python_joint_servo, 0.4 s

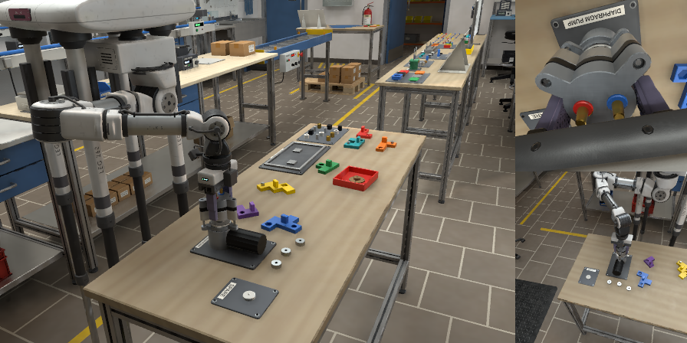R joints 81 96 -92 133 94 -85 39, 581 -92 107, -1 -1 -100, -22 98 -1, 58. Torso joints 664. Base. Camera 1315 -788 628, -60 70 -39, 76 64 -4
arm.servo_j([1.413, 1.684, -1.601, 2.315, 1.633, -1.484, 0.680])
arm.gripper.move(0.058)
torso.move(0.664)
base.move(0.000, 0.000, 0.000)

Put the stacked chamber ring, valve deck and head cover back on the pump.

arm.servo_j([1.409, 1.689, -1.629, 2.316, 1.618, -1.460, 0.683])
arm.gripper.move(0.048)
torso.move(0.663)
